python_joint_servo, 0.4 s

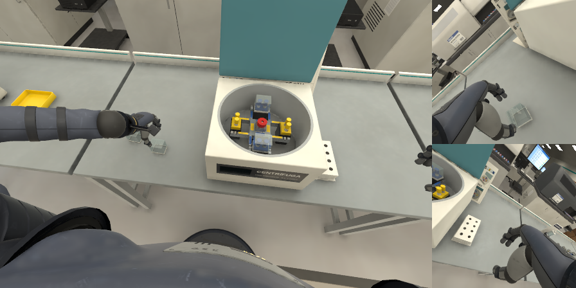R joints 123 111 -115 135 65 -72 37, 375 -422 280, 0 0 -100, 99 -15 0, 50, tips 15 14 124, 24 78 125, 6 80 125, -10 41 66, -22 39 59. L joints 86 76 -122 123 25 -47 81, 447 323 104, 0 0 -100, -100 -3 0, 59, tips 15 -9 124, 23 -83 125, 6 -84 125, -10 -40 66, -21 -39 60. Torso joints 750. Base. Camera 117 14 667, 52 11 -85, 21 -98 0
right.servo_j([2.138, 1.929, -1.999, 2.364, 1.136, -1.259, 0.642])
right.gripper.move(0.050)
right.move_thumb(0.015, 0.014, 0.124)
right.move_index(0.024, 0.078, 0.125)
right.move_middle(0.006, 0.080, 0.125)
right.move_ring(-0.010, 0.041, 0.066)
right.move_little(-0.022, 0.039, 0.059)
left.servo_j([1.508, 1.321, -2.132, 2.152, 0.434, -0.817, 1.422])
left.gripper.move(0.059)
left.move_thumb(0.015, -0.009, 0.124)
left.move_index(0.023, -0.083, 0.125)
left.move_middle(0.006, -0.084, 0.125)
left.move_ring(-0.010, -0.040, 0.066)
left.move_little(-0.021, -0.039, 0.060)
torso.move(0.750)
base.move(0.000, 0.000, 0.000)

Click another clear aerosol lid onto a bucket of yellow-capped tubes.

right.servo_j([2.138, 1.927, -2.000, 2.363, 1.136, -1.258, 0.644])
right.move_thumb(0.015, 0.013, 0.124)
right.move_index(0.024, 0.079, 0.125)
right.move_ring(-0.010, 0.041, 0.065)
right.move_little(-0.021, 0.039, 0.059)
left.servo_j([1.438, 1.292, -2.130, 2.113, 0.351, -0.791, 1.491])
left.gripper.move(0.060)
